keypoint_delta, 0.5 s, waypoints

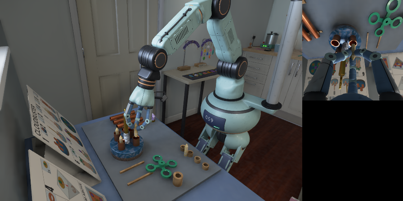R -51 373 574, -23 96 -14, -4 -15 -99, 9, tips 0 -11 147, 12 7 146, -11 7 146. Base. Camera 509, 1 43 90, 100 -1 0

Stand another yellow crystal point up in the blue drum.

R500512500500499491501502509t500503498i496497498m502499499
